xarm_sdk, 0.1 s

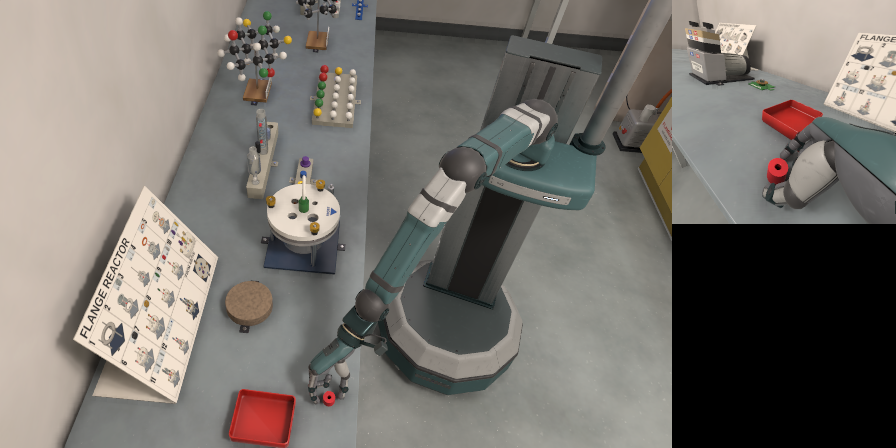R 775 -263 17, 45 26 -85, 56 -83 4, 26, tips 15 18 124, 15 75 126, 7 43 74. Base. Camera 1262 -127 1173, -64 -20 -74, -35 93 5
arm.set_servo_cartesian([775.3, -262.6, 16.8, 177.7, -31.2, 35.0])
arm.set_gripper_position(228)
arm.move_thumb(14.8, 18.5, 124.4)
arm.move_index(15.1, 75.2, 125.8)
arm.move_middle(6.6, 43.3, 74.4)
base.move(0.0, 0.0, 0.0)

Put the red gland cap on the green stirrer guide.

arm.set_servo_cartesian([775.5, -262.9, 16.6, 177.7, -31.3, 35.1])
arm.set_gripper_position(216)
arm.move_thumb(14.9, 21.4, 124.4)
arm.move_index(15.1, 72.3, 125.8)
arm.move_middle(6.6, 43.3, 74.5)
